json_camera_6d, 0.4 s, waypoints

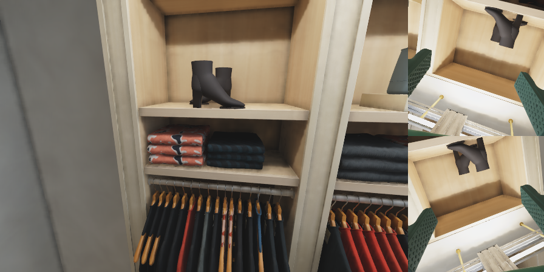R 137 -136 70, -19 -7 98, -98 5 -19, 104. L -53 -133 99, 40 -6 92, -91 -10 39, 104. Base. Head 10 14. Camera 1902, 0 -97 -25
{"right": {"position": [0.137, -0.136, 0.070], "rotation": [0.033, 0.996, 0.080, -0.980, 0.048, -0.191], "gripper": 0.104}, "left": {"position": [-0.053, -0.133, 0.099], "rotation": [-0.069, 0.993, 0.092, -0.915, -0.100, 0.391], "gripper": 0.104}, "base": [0.000, 0.000, 0.000], "head": [0.168, 0.251]}

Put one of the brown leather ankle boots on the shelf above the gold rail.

{"right": {"position": [0.137, -0.135, 0.070], "rotation": [0.033, 0.996, 0.080, -0.980, 0.048, -0.191], "gripper": 0.104}, "left": {"position": [-0.054, -0.133, 0.098], "rotation": [-0.070, 0.993, 0.092, -0.915, -0.100, 0.391], "gripper": 0.104}, "base": [0.107, 0.017, -0.002], "head": [0.166, 0.252]}
